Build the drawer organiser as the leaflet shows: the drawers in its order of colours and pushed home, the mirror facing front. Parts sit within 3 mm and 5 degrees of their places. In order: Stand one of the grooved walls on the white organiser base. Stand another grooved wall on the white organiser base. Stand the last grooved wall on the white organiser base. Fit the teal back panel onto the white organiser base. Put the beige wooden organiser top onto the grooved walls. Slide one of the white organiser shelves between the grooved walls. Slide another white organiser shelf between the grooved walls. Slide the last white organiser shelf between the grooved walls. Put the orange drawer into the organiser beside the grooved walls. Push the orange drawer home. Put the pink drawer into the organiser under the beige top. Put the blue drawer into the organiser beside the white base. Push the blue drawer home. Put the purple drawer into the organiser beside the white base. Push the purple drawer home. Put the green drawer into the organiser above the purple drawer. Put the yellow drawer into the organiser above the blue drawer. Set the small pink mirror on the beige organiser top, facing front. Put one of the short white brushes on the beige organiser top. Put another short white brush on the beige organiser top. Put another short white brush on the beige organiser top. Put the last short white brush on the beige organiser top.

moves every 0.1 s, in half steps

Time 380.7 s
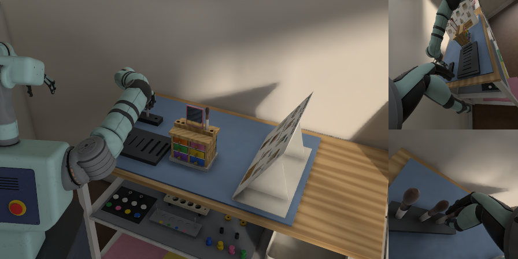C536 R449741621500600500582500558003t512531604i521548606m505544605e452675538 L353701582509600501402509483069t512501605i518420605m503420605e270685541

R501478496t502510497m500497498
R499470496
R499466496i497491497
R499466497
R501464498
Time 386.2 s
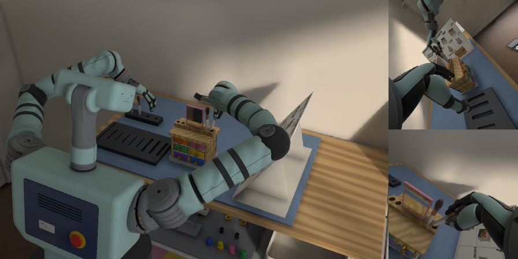C536 R520703546478596519544492589002t512532604i522547606m505545605e546657446 L451701556509600498402509517069t512501605i518420605m503420605e359685546

R499508496503498503500e500500500
R499508496e499500502
R499504496500500500500e501504504
R501502498499502497500
R496500501497500490500
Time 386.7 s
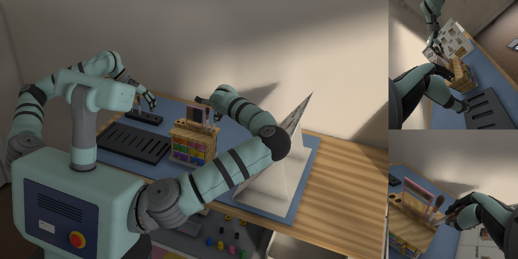C536 R520705545479596519544492589002t511532604i522547605m505545605e547657446 L451701556509600498402509517069t512501605i518420605m503420605e359685546

R489498502493500483500
R483498505489500477500
R481500506488500475500t505509497m500499500
R484504503491500482500
R491506501496500488500
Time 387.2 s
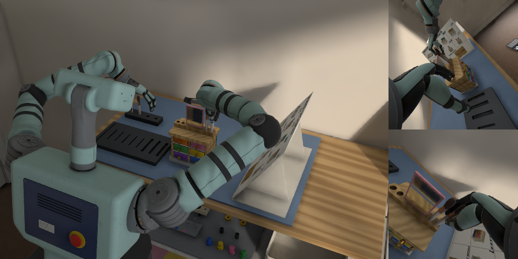C536 R517706547497599511542492590002t512532604i522547605m505544605e542654453 L451701557509600498402509517069t512501605i518420605m503420605e359685546

R496508499498500493500
R498506499499500497500
hold
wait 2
Lt500501500i500498500
R499498497 Lt500504500i501495500m501497500
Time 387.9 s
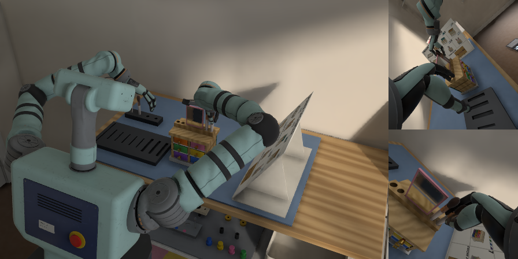C536 R516707547499600510542492590002t512532604i522547605m505544605e541654455 L451701556509600498402509517069t512502605i518420605m503420605e359685546

Lt500507499i502495500m501494500
Lt500508499i502493499m502492500
Lm501493500
Lm501496500
hold
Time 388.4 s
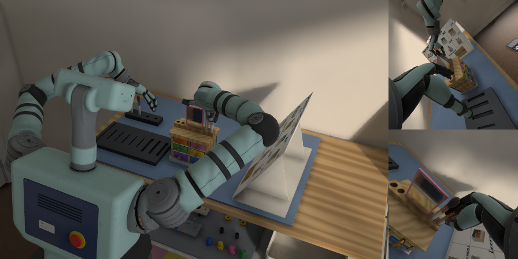C536 R516707547499600510542492590002t512532604i522547605m505544605e541654455 L451701556509600498402509517081t512510603i520411604m505411605e359685546

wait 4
Rt506509497
hold
Rt505508498i497491497 Lt500495501i500504501m500501500
Rt502503499i498496499 Lt500488501i500510501m500507500
Rt499500500i500501500m500501500 Lt500484501i500514501m500512500
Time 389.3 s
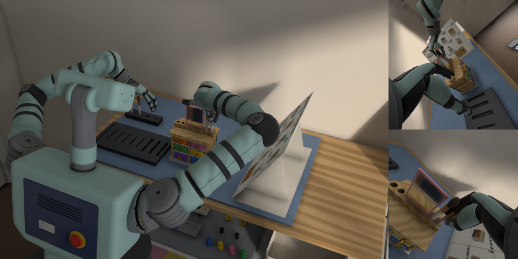C536 R516707547499600510542492590003t512531604i522548606m505544605e541654455 L451701556509600498402509517074t513503604i520418606m505414605e359685546

Rt499499500 Lt500487500i500512500m500512500
Rt500498500i500501499m500503500 Lt500488500i500511500m500512500
Ri500502499m500503500 Lt500487500i500511500m500512500
Rt500495500i500505500m500506501 Lt500487500i500512500m500512500
Rt501489500i500511500m500513500 Lt500495500i500511500m500512500
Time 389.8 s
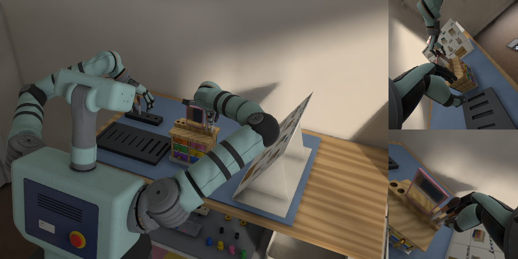C536 R516708547499600510542492590011t512527604i522552605m505549605e541654455 L451701556509600498402509517036t512484605i520436606m505433606e359685546

Rt501491500i499508500m500511500 Lt500497500i500505500m500505500
Rt501495500i498505500 Lt500497500i500504500m500505500
Lm500504500
Lt500498499i500503499m500503499
Lt501500500i501500500m500501500
